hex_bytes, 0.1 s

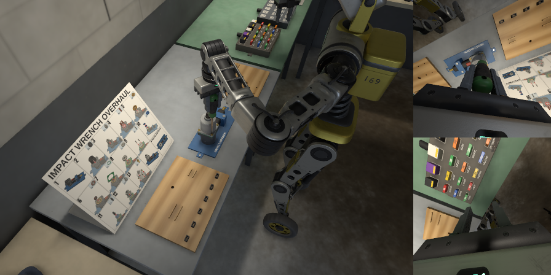R 380 721 1319, 0 100 0, 97 0 26, 46. L 20 669 661, 1 100 -1, -87 0 -49, 32. Base. Camera 911, 0 79 62, 100 0 0

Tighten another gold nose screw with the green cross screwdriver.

80080080080080080095A7FE80C7F47F5801AEAFFF800800800
